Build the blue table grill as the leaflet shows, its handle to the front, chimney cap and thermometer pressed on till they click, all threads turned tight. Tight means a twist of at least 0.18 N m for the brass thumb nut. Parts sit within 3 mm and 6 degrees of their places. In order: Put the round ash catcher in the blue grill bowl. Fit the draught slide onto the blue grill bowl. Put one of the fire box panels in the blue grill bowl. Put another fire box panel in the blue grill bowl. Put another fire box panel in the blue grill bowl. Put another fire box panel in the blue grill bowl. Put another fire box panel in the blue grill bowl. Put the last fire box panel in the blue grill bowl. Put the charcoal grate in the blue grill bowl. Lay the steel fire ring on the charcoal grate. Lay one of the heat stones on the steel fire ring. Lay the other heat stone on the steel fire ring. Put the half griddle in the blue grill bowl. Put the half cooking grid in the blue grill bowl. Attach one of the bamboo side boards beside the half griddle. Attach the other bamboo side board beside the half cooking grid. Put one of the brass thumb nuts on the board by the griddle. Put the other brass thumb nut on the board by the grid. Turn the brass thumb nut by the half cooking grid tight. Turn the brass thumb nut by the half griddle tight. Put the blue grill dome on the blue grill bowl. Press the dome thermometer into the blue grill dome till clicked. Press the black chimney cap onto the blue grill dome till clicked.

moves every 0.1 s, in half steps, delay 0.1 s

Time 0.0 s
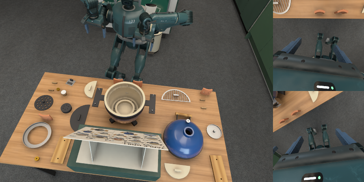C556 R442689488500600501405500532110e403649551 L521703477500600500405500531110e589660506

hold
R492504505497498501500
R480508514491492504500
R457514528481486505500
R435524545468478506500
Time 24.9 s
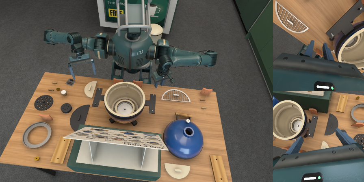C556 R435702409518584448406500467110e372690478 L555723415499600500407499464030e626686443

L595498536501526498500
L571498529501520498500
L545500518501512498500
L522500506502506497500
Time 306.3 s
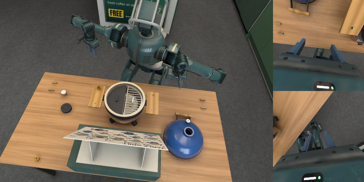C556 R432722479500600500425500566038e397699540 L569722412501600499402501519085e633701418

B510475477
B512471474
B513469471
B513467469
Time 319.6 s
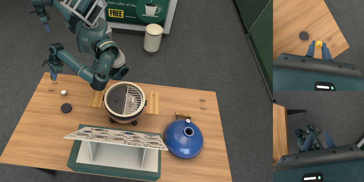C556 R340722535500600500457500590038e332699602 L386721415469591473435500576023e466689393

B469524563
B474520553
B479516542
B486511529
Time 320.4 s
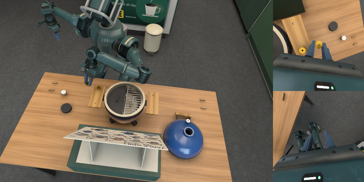C556 R362722512500600500435500576038e337699576 L437721408477591466418500557023e519689406

B497518528
B496523536
B495526543
B494529548
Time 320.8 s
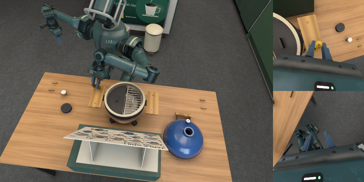C556 R369722502500600500430500571038e340699563 L452721403480591465414500550023e534689408

B493532552
B493534555
B493534556
B493534557
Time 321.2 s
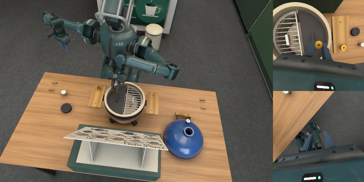C556 R387722482500600500419500559038e348699538 L484721398485591462407500536023e565689416

B493534555
B494532552
B495528547
B495524541
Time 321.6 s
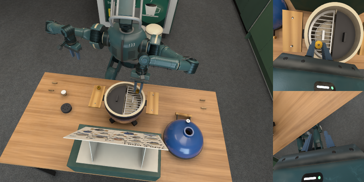C556 R409722464500600500410500544038e361699513 L519721398492591460402500520023e595689429

B496521534
B497516525
B498510516
B499504508
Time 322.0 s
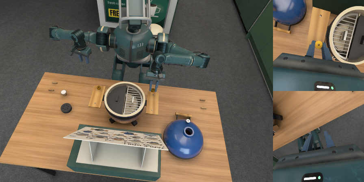C556 R425722455500600500406500534038e372699497 L542721401496591459400500509023e615689442

hold
hold
hold
hold
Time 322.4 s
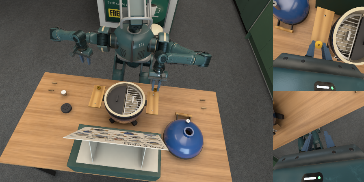C556 R426722455500600500406500533038e372699497 L543721402497591459400500508023e615689442

L498500492
L494502482500502500500
L491510476
L493518477499502502500
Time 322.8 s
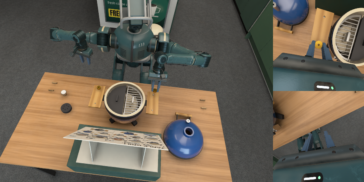C556 R426722454500600500406500533038e372699497 L542722399497591460400500509023e614689441

L495520485
L499518495
L498510499
L500504500
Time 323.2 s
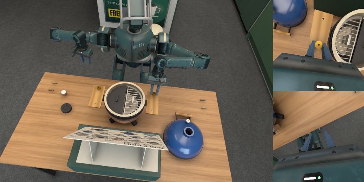C556 R426722454500600500406500533038e372699497 L541726397496591459400500509023e614691440

hold
hold
hold
L500504507501500498500
L501506514
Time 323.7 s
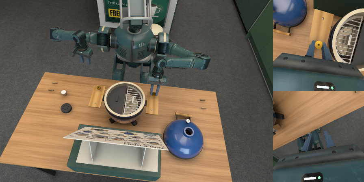C556 R426722454500600500406500533038e372699496 L541726397496591459400500509023e614691440

L501508517501500498500
L501508514503500499500
L500506507503500499500
L501502503
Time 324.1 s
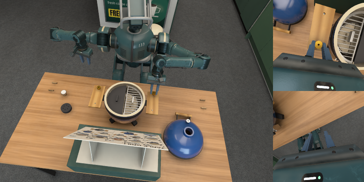C556 R426722454500600500406500533038e372699496 L541728400497592460400501509023e614691440

hold
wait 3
L500502500
L500506500
L500510500498500499500
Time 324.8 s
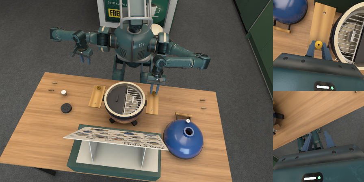C556 R426722454500600500406500533038e372699496 L541728400497592461400501509023e614692440

L500508500
L500508500
L500508500
L500508500
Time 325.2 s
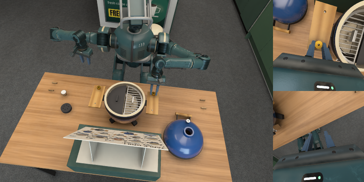C556 R426722454500600500406500533038e372699496 L541730400497592460400501509023e614692440

hold
hold
L500500500
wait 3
L500500500500500500515
hold
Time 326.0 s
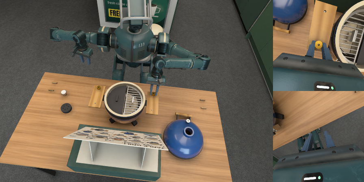C556 R426722454500600500406500533038e372699497 L541730400497592460400501509023e614693440

hold
hold
hold
hold
R506500490500496500497 L500494500
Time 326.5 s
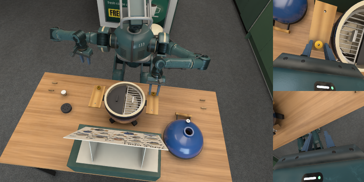C556 R426722454500600500406500533038e372699496 L541730400497592460400501509038e614693440

R513498475500490500500 L500488500
R526498453500482500500 L500472500
R538498434500474500500 L500460500500496500500
R546496420500468500500 L501460498502486501500
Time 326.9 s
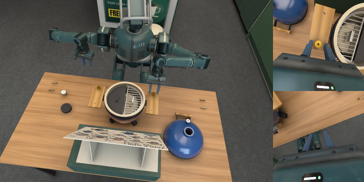C556 R431722445500600500402500520035e375694487 L541725400498592460400501508038e614690440

R552494410500464500500 L503464499503476499500
R554494406500462500500e542464418 L504478500504458500500
R554496406498462499500 L504490500506442501497e469472486
R552498410498464499500 L506500501506434501500e465458493
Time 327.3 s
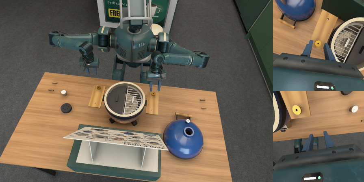C556 R443721425500600501400500492035e385686468 L542719400509593464403501478035e608685438

R548502417498466499500 L505502503506432501500e467450501
R539508432497472501500 L505502503507430504500e467452504
R526516453497480501500 L505502503506428506500e469454505
R514518473 L502500504504428505500
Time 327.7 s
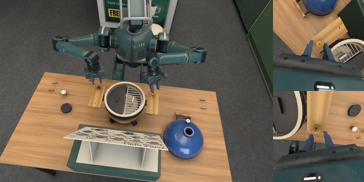C556 R451723410500600500404500472035e394685455 L543720401524595477428501431035e601674438

R504514489500496500500 L501500503503430507500e473472502
R499508497 L501502503503430507500e476470509
R500502500 L501500505503430507500
L500502504500430507500
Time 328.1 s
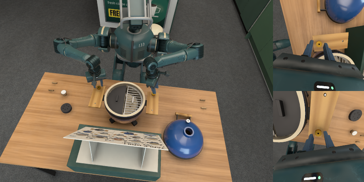C556 R452725408500600500405500470035e395686454 L544720401528596492468501405035e596669439

L499502502500430507500
L498502503500430507500e493492500
L498502503499428506500
L496500502499428506500
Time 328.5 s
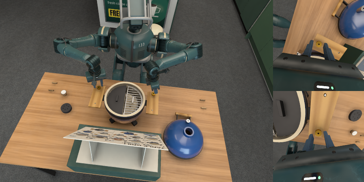C556 R452725408500600500405500470035e395686454 L543720402523597507528501404035e594668438

L497502501499430506500
L498502499496430507500
L496500500494430506500e507492511
L496500500495430504500
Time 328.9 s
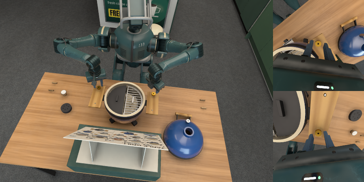C556 R452725408500600500405500470035e395686454 L543720402514598514569501428035e595668439

L497500498495430504500
R500500500 L497502498493428503500
L497502498495430501500
L497500498495430501500
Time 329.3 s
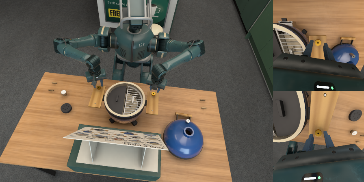C556 R452725408500600500405500470035e395686454 L542721402503599514598500480035e598666442

L499500497495428501500
L499502497493430500500
L498502496494430499500
L498500496495428497500
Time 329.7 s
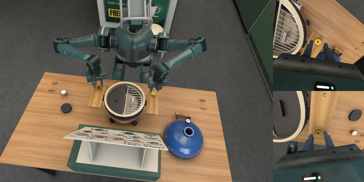C556 R452725408500600500405500470035e395686454 L541721401497600509596500528035e599664445

L500500496495428497500
L500500496495430497500e504494509
L500502496495430497500
L502502497498430496500e501496503
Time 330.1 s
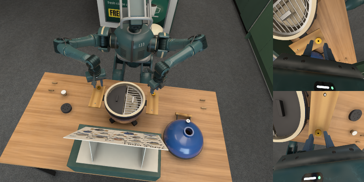C556 R452725408500600500405500470035e395686454 L541721400497600503568500574035e600662448

L501504498498434496500e499500497
L501514498498446496500
L501520498499460497500
L500520500499478497500e499504495
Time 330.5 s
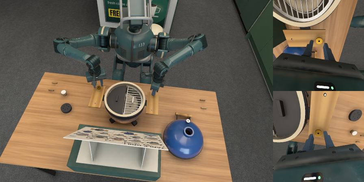C556 R452725408500600500405500470035e395686454 L541723400499600500529500596035e599661448

L500518500501492498500e503512490
L500512500500498500500
hold
L500500500500500500500
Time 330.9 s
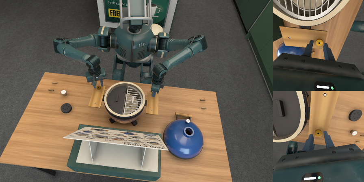C556 R452725408500600500405500470035e395686454 L541726400500600500522500598035e600662447

hold
L500500500
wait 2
R500506500 L500504500
R500512500 L499510502
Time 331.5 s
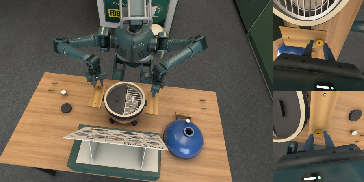C556 R452725408500600500405500470035e395686454 L541726400500600500522500598035e599662447

R500520500 L499518502
R502526501 L499522502
R502524501498500499500 L499518502
R500516500 L501512503
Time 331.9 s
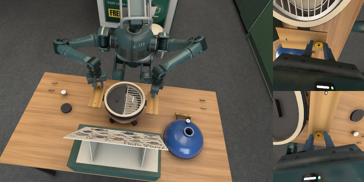C556 R452730408500600500405500470035e394688454 L541731400500600500522500598035e600663446

R500506500
hold
hold
R500500500
R500500500500500500487 L498500499500500500487
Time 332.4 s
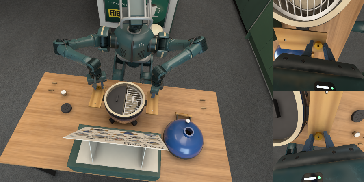C556 R452731408500600499405500470035e393688454 L541731401500600500522500598035e600664446

hold
hold
L500500500
hold
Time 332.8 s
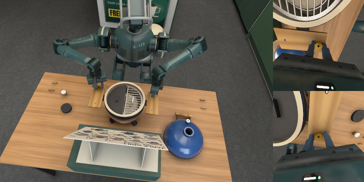C556 R452731408500600499405500470035e393688454 L541731401500600500521500598024e600664446

L500500500500500500497
hold
hold
R500500500501508498500 L500500500500508500500
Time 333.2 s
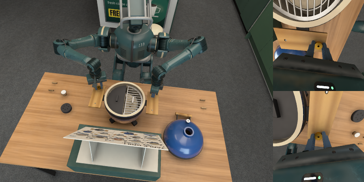C556 R452731408500600499405500470024e393688454 L541731401500600500521500598024e600664446

R500500500501546498497 L500500500500544500500
R500500500501586498500 L500500500498584499500
R500500500500606500500e502486504 L500500500498604499500
R500500500501610498500 L500500500498606499500
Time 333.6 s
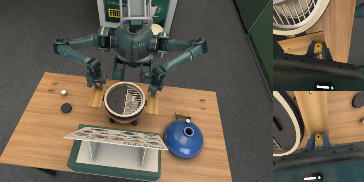C556 R452731408500600499403500524024e394687455 L541731401500600500568500573024e602668444

R500500500501608498500e503482507 L500500500500606500500
R500500500501610498500 L500500500500606500500e507518492
R500500500501608498500 L500500500498604499500
R500500500501608498500 L498500499498606499500
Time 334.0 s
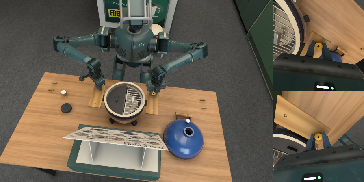C556 R452731408500600500444500583023e394684456 L541731401500600500599500511024e604671442

R500500500501608498500 L498500499498606499500
R500500500501608498500e503482507 L498500499498606499500e504516493
R500500500500608500500 L498500499498604499500
R500500500500610500500 L498500499498604499500
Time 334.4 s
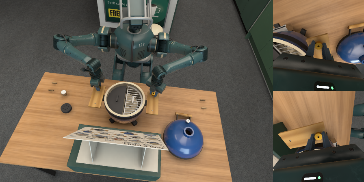C556 R452731408500600500532500595023e395680457 L541731401500600500570500429024e605677440

R500500500501608498500e503484507 L497500501499606497500
R500500500501608498500 L497500501501606498500
R500500500500610500500 L497500501500608500500e503514495
R500500500500608500500 L497500501500606500500
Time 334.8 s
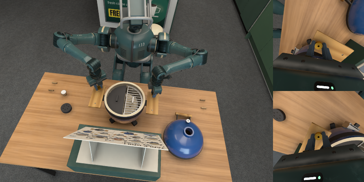C556 R452731408500600500592500540023e396677459 L541731401500600500497500400024e606680438

R500500500499608497500e506478509 L499500502498606499500
R502502501499608497500 L500500500498606499500
R502502501500608500500 L500500500500604500500
R502502501503610499500 L498500499500606500500e500512496
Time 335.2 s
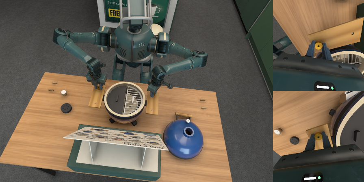C556 R452731408500600499595499469023e397673460 L541731401500600500433500426023e606683437

R502502501501610498500 L498500499498606499500
R502502501501610498500e513474510 L498500499498608499500
R502502501501610498500 L498500499498608499500
R502502501501608498500 L498500499498606499500
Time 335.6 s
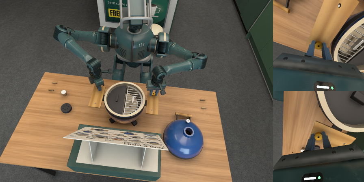C556 R452731408500600500541500409023e399669462 L541732401500600500400500497023e607686436

R502502501501608498500 L497500501499606497500e498506496
R502502501501600498500 L497500501499598497500
R502502501501564498500 L497500501500562500500
hold
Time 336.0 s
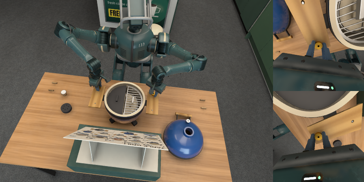C556 R452731408500600500468500405023e402664464 L541732401500600500424500565023e607689435

hold
R502502501500500500500 L497500501500500500500
hold
hold
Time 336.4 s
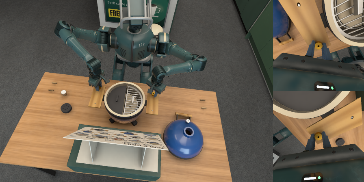C556 R452731408500600499463499407023e402663464 L541732401500600500427500568023e607689435

R502502501501498498512 L497500501500500500512
hold
hold
hold
